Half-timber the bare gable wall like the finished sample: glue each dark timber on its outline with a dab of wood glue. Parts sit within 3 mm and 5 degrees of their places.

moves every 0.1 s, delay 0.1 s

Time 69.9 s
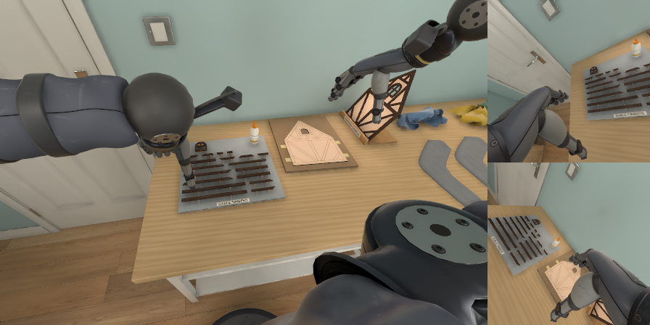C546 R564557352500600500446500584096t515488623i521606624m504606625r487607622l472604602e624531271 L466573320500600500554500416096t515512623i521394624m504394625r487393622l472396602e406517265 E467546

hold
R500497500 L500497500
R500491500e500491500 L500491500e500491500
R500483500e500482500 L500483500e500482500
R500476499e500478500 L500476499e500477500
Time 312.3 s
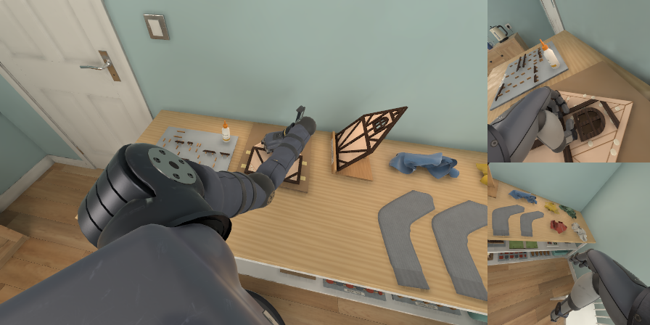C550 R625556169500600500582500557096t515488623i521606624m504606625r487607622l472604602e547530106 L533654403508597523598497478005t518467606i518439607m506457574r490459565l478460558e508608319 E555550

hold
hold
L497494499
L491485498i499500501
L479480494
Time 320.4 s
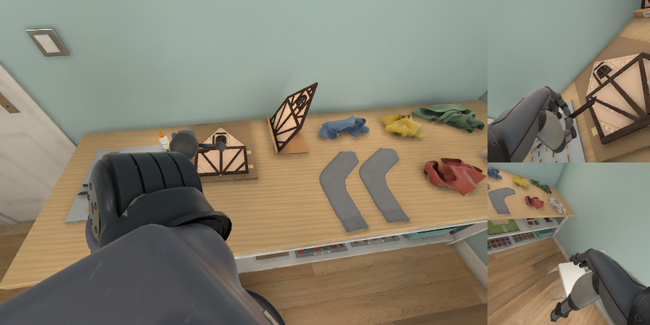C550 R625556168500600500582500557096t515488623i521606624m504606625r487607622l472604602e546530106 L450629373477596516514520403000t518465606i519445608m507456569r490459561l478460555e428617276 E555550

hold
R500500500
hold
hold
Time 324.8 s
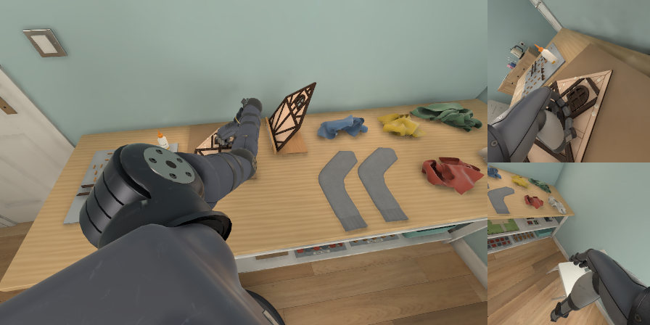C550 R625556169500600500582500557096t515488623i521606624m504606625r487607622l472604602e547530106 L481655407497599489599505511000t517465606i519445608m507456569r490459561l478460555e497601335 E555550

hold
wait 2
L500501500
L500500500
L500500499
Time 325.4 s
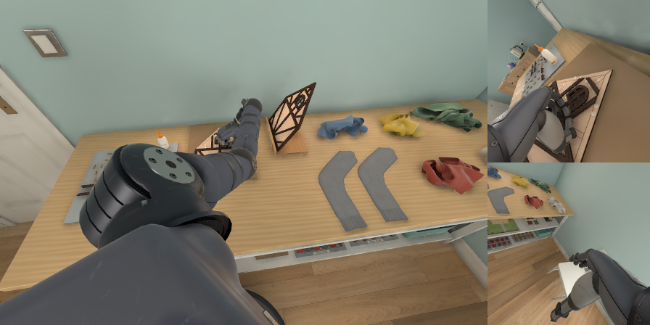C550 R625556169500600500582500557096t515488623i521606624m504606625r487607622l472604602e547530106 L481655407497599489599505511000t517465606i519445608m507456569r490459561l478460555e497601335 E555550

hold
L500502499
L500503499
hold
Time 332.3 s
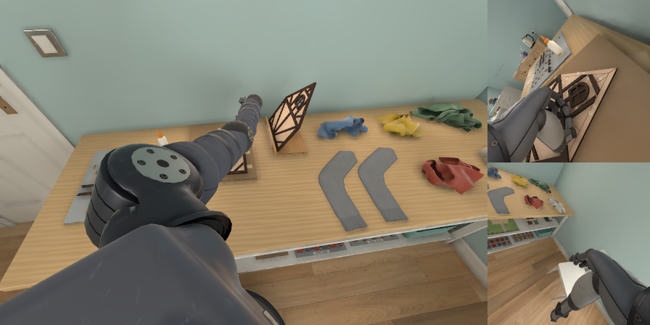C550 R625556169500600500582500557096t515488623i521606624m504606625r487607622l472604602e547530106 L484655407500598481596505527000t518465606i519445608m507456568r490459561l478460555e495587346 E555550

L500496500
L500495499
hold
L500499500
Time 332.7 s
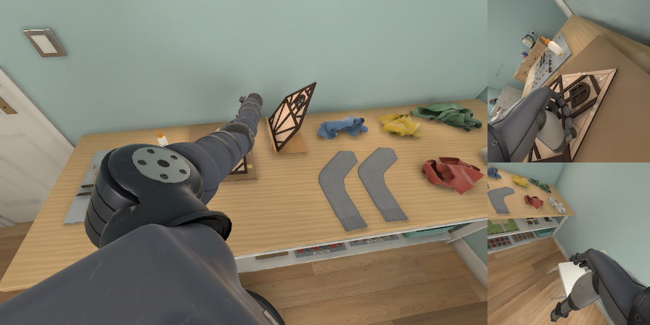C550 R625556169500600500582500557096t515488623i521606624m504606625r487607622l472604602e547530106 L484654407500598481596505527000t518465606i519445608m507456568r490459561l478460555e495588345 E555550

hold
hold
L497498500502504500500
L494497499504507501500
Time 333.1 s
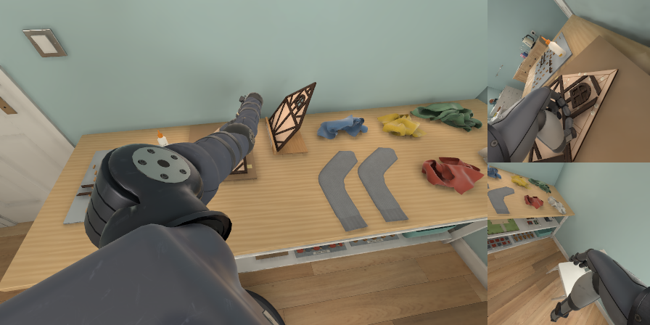C550 R625556169500600500582500557096t515488623i521606624m504606625r487607622l472604602e547530106 L483653407500598481596505526000t518465606i519445608m507456568r490459561l478460555e496590343 E555550

L494498498504509501500
L494500499503508501500
L496503500502505500500
L499504500
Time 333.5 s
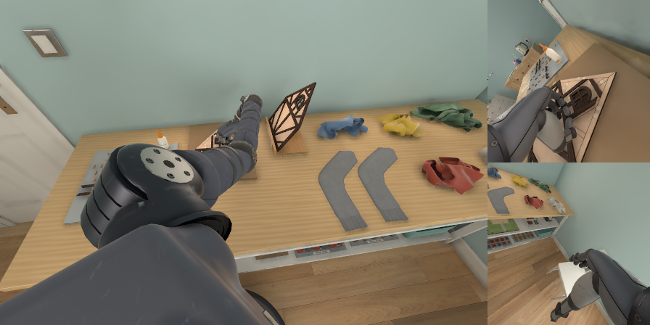C550 R625556169500600500582500557096t515488623i521606624m504606625r487607622l472604602e547530106 L481653407497599487599505514000t518465606i519445608m507456568r490459561l478460555e497599337 E555550

L500504500
L500504500
L500502499
L500501499
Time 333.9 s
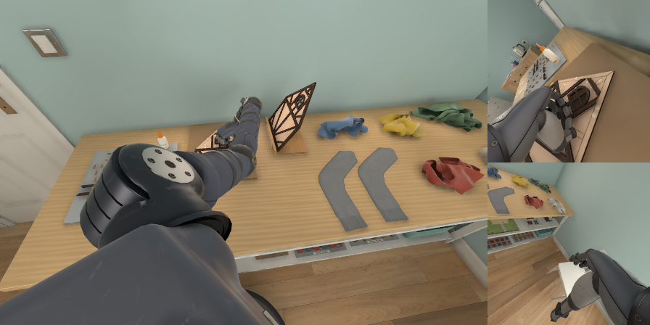C550 R625556169500600500582500557096t515488623i521606624m504606625r487607622l472604602e547530106 L481654407497599487599505514000t518465606i519445608m507456568r490459561l478460555e496599336 E555550

L500502499
L500503500
hold
hold
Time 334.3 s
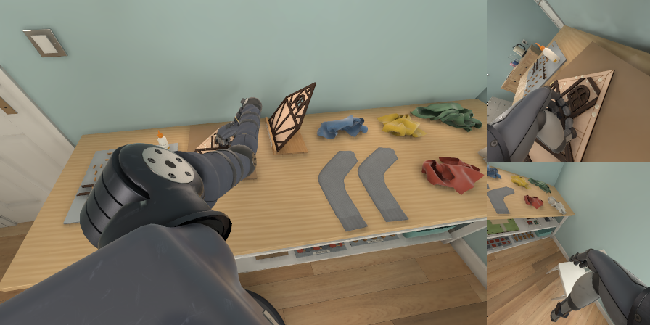C550 R625556169500600500582500557096t515488623i521606624m504606625r487607622l472604602e547530106 L481655407497599488599505514000t518465606i519445608m507456568r490459561l478460555e496599337 E555550

hold
Lt500499500
Lt500501500i500500499
Lt500502500i500498500
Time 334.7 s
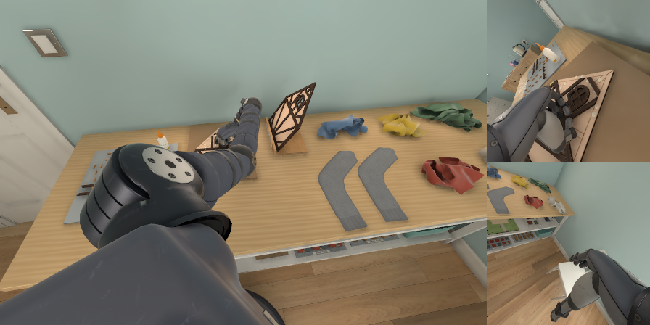C550 R625556169500600500582500557096t515488623i521606624m504606625r487607622l472604602e547530106 L481655407497599488599505514000t518465606i519445608m507456568r490459561l478460555e496599337 E555550

Lt500504501i500497500
Lt500504501i500496500
Lt500501500
L499500500i499497501
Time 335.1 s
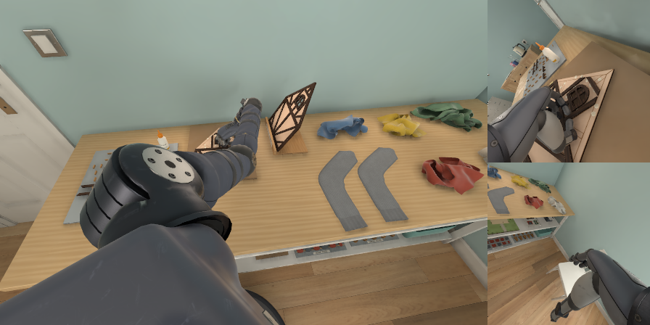C550 R625556169500600500582500557096t515488623i521606624m504606625r487607622l472604602e547530106 L481655407497599487599505514004t517468606i519442607m507456568r490459561l478460555e496599337 E555550

Li499498501
L500499500
L501495500i500499501
L505493501501500497500i500498500m500500501r500500501l500500501
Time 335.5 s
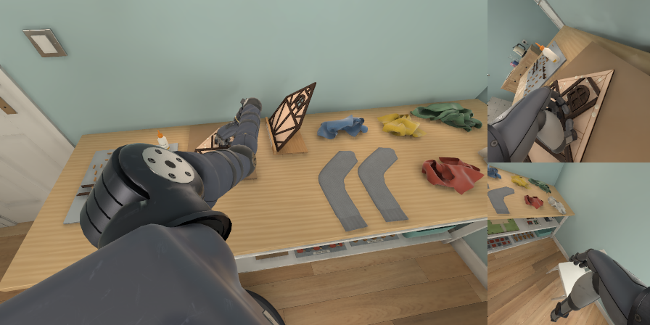C550 R625556169500600500582500557096t515488623i521606624m504606625r487607622l472604602e547530106 L481655406497599487599505514004t517467606i518440608m507456568r490459561l478460555e497599336 E555550

L511495502501499493500m500500503r500500502l500500502
L511499501501499493500m500500504
L506502501m500500504r500500502l500500502
L501504500r500500502
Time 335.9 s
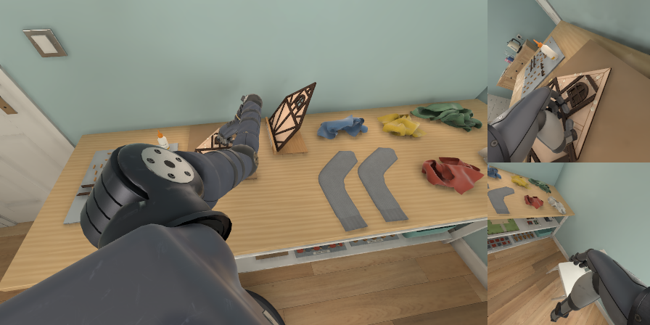C550 R625556169500600500582500557096t515488623i521606624m504606625r487607622l472604602e547530106 L485653407505599489599497515005t517467606i518438608m507456572r490459563l478460557e498599336 E555550

L500504500m499500502r500500502
L500503500i499500500r500500502l501500501
L500503500t500500501i499500501
Lr500501501l501501501
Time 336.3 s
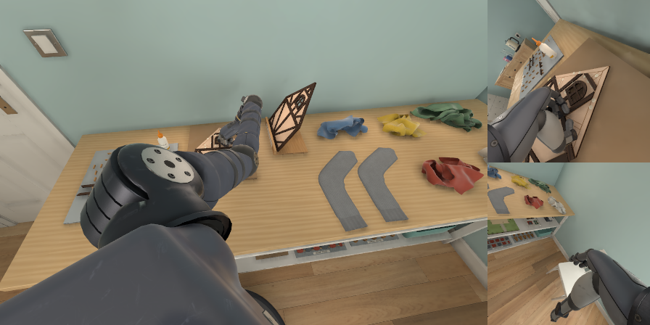C550 R625556169500600500582500557096t515488623i521606624m504606625r487607622l472604602e547530106 L485654407505599489599497515005t517467606i518439607m506456574r490459565l478460559e498599336 E555550

hold
Li499499502
L499498499500501499500
L496490498501503499500
L490485495503508498500
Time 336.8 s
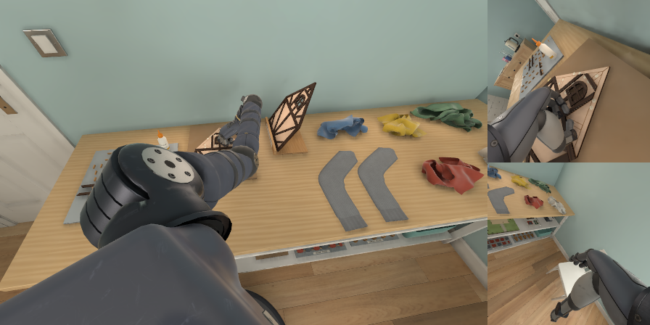C550 R625556169500600500582500557096t515488623i521606624m504606625r487607622l472604602e547530105 L484651406505599490599496512005t517468607i518438609m506456574r490460566l479461559e498601334 E555550

L482484491505515497500i500500499
L473488487507521496500
L464492484509526495500
L456495481511529494500
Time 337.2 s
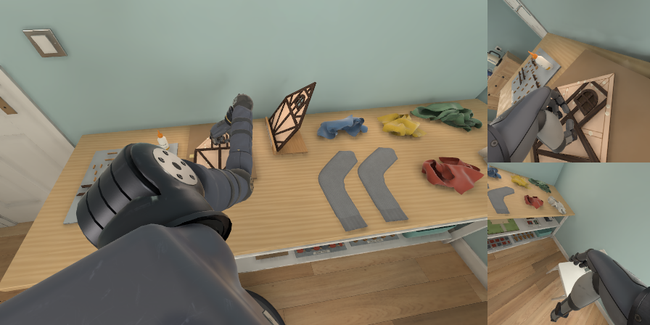C550 R625556169500600500582500557096t515488623i521606624m504606625r487607622l472604602e547530106 L473647402510600497598490483005t517468607i518438608m506456574r490460566l479461559e491615320 E555550

L449496478512531493500
L447497477512532494500
L450498478511530495500
L455500480510527495500
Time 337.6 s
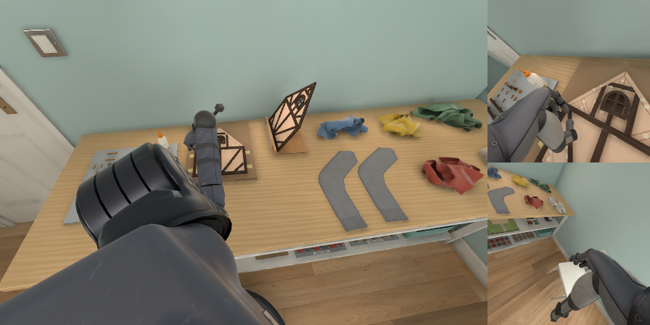C550 R625556169500600500582500557096t515488623i521606624m504606625r487607622l472604602e547530106 L449646392521597508575489435005t517468607i518438608m506456574r490460566l479461559e473626300 E555550

L459502483509525494500
L462503485509524495500
L464504486509523495500
L467506486509523495500
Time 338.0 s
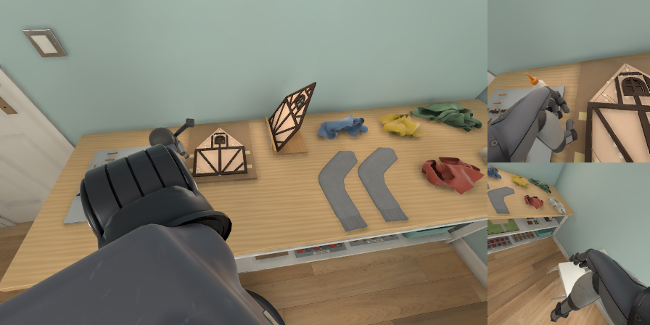C550 R625556169500600500582500557096t515488623i521606624m504606625r487607622l472604602e547530106 L435647386531595511551494414005t517468607i518438608m506456574r490460566l479461559e455627287 E555550

L469507487509523495500
L473510489508522495500
L478512492507521495500
L485510495506515496500
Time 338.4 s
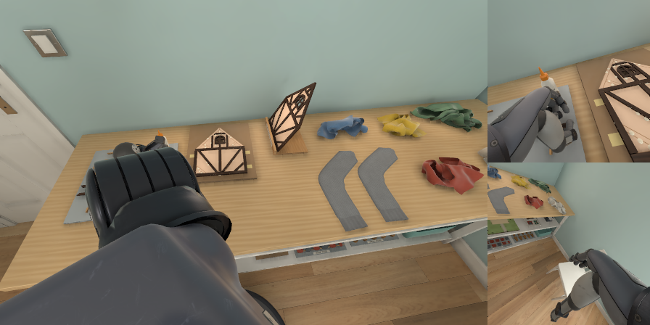C550 R625556169500600500582500557096t515488623i521606624m504606625r487607622l472604602e547530106 L423651381541591510520502402005t517468607i518438608m506456574r490460566l479461559e439623282 E555550

L494505497503507498500
hold
L501500500
hold
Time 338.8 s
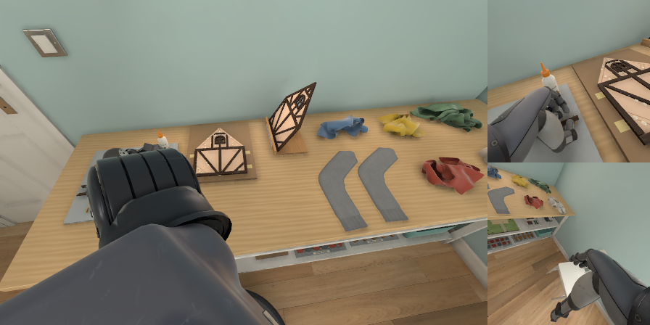C550 R625556169500600500582500557096t515488623i521606624m504606625r487607622l472604602e547530106 L421653380543590510514504401005t517468607i518438608m506456574r490460566l479461559e437622282 E555550

L500501500
L500503500
L501505500501499500500
L501506500
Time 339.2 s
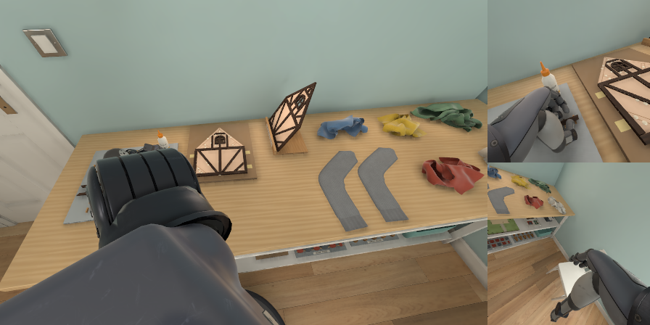C550 R625556169500600500582500557096t515488623i521606624m504606625r487607622l472604602e547530106 L422654380543590511514505401005t517468607i518438608m506456574r490460566l479461559e438622281 E555550

L500505500
hold
L500501500
hold
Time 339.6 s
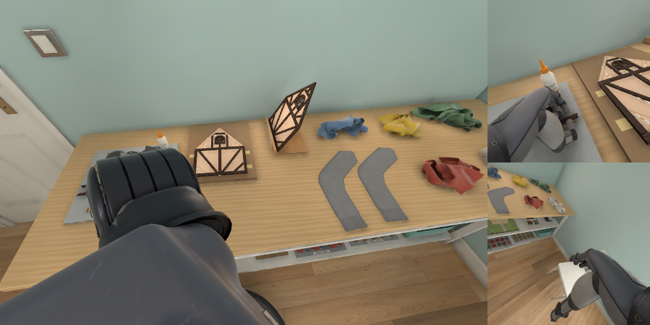C550 R625556169500600500582500557096t515488623i521606624m504606625r487607622l472604602e547530106 L422655380543590511514505401005t517468607i518438608m506456574r490460566l479461559e438622281 E555550

hold
Lt500495500i501505500
hold
Li500505500
Li500505500
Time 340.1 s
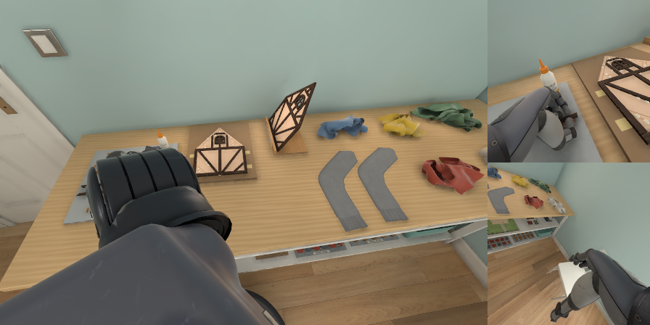C550 R625556169500600500582500557096t515488623i521606624m504606625r487607622l472604602e547530106 L422655380543590511514505401000t517463607i519443608m506456574r490460566l479461559e438622281 E555550

Li500505500
Lt500502498i500502498
Lt500501498m500500498r500499498l500500498
Lt501497498i501503498m500500497r500500497
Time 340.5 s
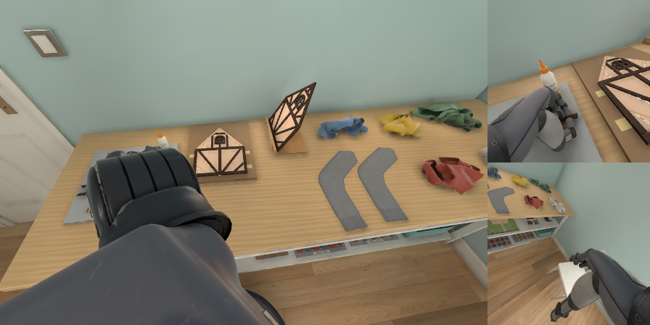C550 R625556169500600500582500557096t515488623i521606624m504606625r487607622l472604602e547530106 L422655380543590511514505401000t517465606i519445607m506456573r490460565l479461558e438622281 E555550

Lr500500497l500500497
Lm500500497r500500497
Lt500498499m500500497l500499498
Lr500499498
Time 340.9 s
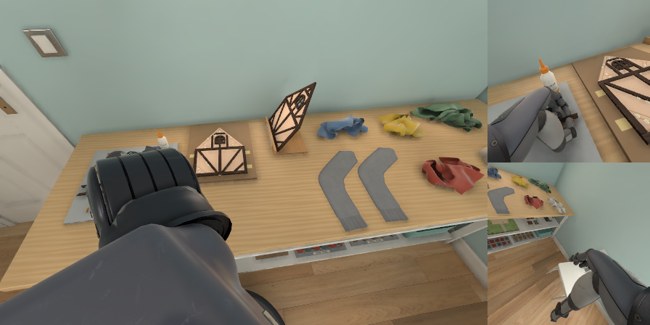C550 R625556169500600500582500557096t515488623i521606624m504606625r487607622l472604602e547530106 L422655380543590511515505401000t518464606i519445608m506456570r490460562l478461556e438622281 E555550

hold
L500497501
L501490501
L505481503498499500500
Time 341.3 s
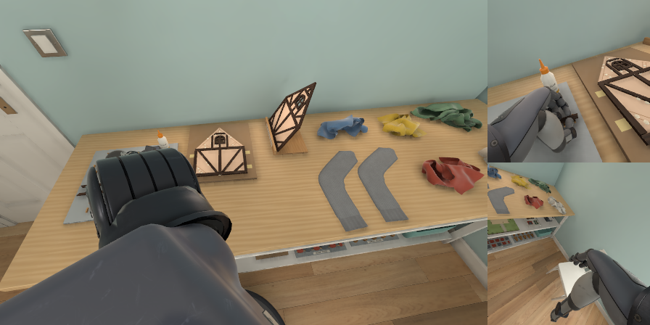C550 R625556169500600500582500557096t515488623i521606624m504606625r487607622l472604602e547530106 L422653381543590511515505401000t518465606i519445608m506456568r490459561l478460555e438622281 E555550

L511474506494497499500
L521469510490494498500
L531467515487491498500
L541470519486489499500e507499534
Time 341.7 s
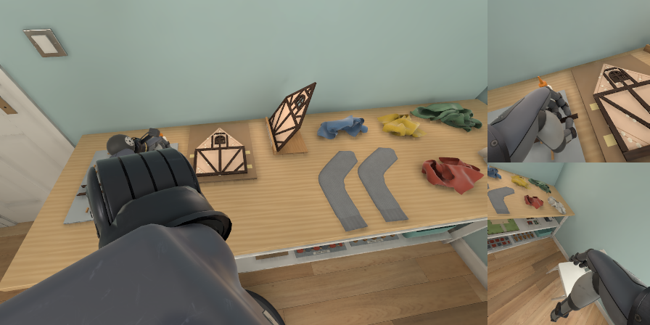C550 R625556169500600500582500557096t515488623i521606624m504606625r487607622l472604602e547530106 L431641384544590503523492403000t518465606i519445608m506456568r490459561l478460555e437621288 E555550

L548475522486486501500e515499538
L553482524489484503500
L556489525493483504500
L557497524497482505500
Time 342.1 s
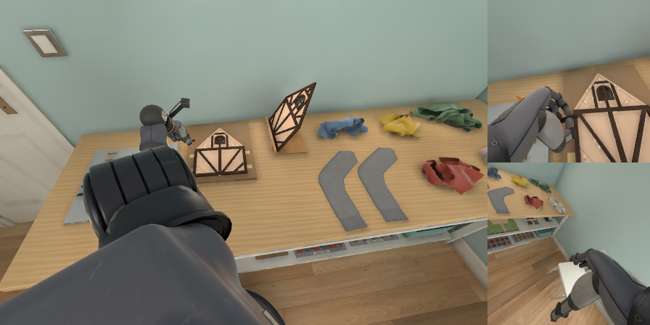C550 R625556169500600500582500557096t515488623i521606624m504606625r487607622l472604602e547530106 L453633394541591498545478413000t518465606i519445608m506456568r490459561l478460555e446621303 E555550

L557505524502481506500
L554515523507481506500
L551524521512481505500
L545529516514483504500e537509486
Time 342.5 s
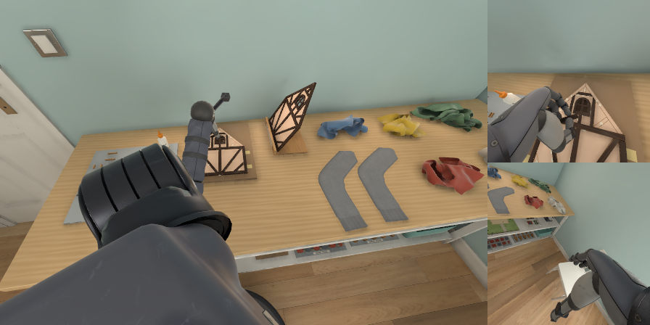C550 R625556169500600500582500557096t515488623i521606624m504606625r487607622l472604602e547530106 L476639405531594516569489428000t518465606i519445608m506456568r490459561l478460555e463624306 E555550

L536532511515487503500e520507484
L524531507514491501500e505505486
L513526503510494500500e498503489
L506518501506496500500e496501494
